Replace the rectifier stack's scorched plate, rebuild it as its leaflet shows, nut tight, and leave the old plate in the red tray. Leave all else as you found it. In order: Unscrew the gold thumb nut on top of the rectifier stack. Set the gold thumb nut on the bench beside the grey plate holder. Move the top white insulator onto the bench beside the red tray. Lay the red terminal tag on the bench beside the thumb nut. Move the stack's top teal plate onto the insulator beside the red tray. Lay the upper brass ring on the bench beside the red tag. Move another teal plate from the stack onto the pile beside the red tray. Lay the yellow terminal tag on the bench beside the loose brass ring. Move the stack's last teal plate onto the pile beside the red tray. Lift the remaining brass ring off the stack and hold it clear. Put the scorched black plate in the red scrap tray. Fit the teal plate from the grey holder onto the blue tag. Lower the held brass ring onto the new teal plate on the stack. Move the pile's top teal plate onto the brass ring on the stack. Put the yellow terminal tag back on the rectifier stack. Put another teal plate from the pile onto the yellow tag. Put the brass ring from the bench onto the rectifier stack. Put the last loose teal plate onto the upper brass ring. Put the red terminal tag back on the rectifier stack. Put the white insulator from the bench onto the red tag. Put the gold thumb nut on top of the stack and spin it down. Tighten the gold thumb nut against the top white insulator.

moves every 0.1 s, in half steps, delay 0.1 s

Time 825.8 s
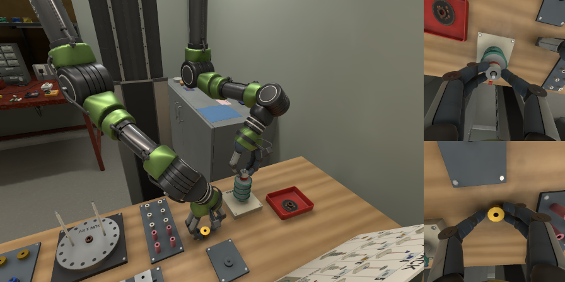C531 R499636349500600500410500457030t500476646i512523647m488523646e419540384 L528604379500600500413500450020t500520646i512483647m488482648e486546454

Rt500505500i500495500m500495500 L498482500t500503500i500496500m500496500
Rt500505500i500495500m500495500 L500466502t500504500i500495500m500496500
Rt500501500i500494500m500498500 L509448504500496500500t500506500i500493500m500493500
R498496502t500502499i500498499 L522438510500492500500i500494500m500495499
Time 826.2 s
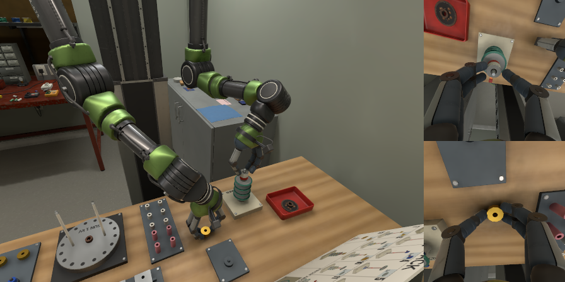C531 R499636349500600500409500458022t500480646i512519647m488520647e419540384 L528601379500600500413500450028t500523646i512479647m488478648e486546454

R498482502t500506497i500496498m500496498 L548450520500484500500
R501462504500498500500t500509497i500495498m500494498 L574468529500474500500
R508432511500492500500t500507498i500496498m500495498 L598484537500466500500t500501500
R518406521500482500500 L613492542500462500500
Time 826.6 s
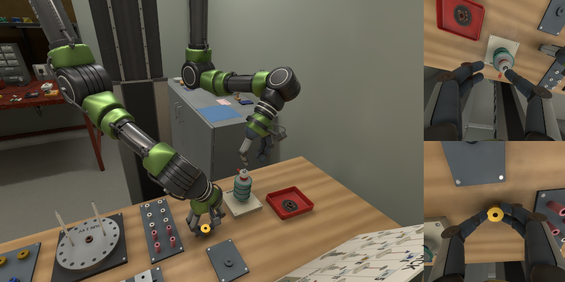C531 R499633349500600500409500458021t500481645i512518647m488519646e418541385 L537594382500600499419499442036t500527646i512474647m488474647e487546452

R531388537500472500500i500495499 L622494545502460500500
R543380547500462500500i500494498 L624496547502458500500
R549378556500456500500t500507498m500494498 L624494545502458498500
R553378557500454500500t500508497i500493498m500493498 L617494542500460498500
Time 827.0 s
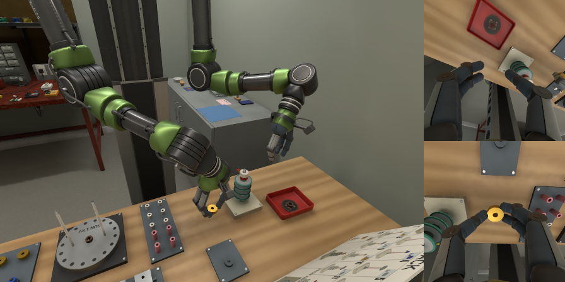C531 R504615355500600500417500444021t500481645i512518647m488519646e416542388 L556593389499600500434499425037t500528646i512474647m488474647e493546447

R556384561500452500500 L594496534500468498500
R556394565502450500500 L568496526500476498500
R559422569502446500500 L535496516
R561452570502444502500 L516496507
